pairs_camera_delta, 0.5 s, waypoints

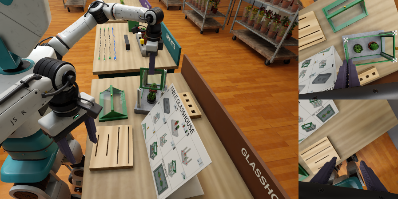R -197 145 534, -3 75 66, -55 54 -64, 72. L 13 -140 894, -3 75 66, 13 -65 75, 3. Base. Camera 768, 3 -75 -66

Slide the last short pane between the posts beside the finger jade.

R: position x=+0 y=+0 z=+0 rotation rx=+0.1 ry=-0.4 rz=-0.4 | L: position x=-2 y=+9 z=+5 rotation rx=-0.3 ry=+0.0 rz=+0.0 grip=-3 | base forward=+0 left=+0 turn_left=+0.0
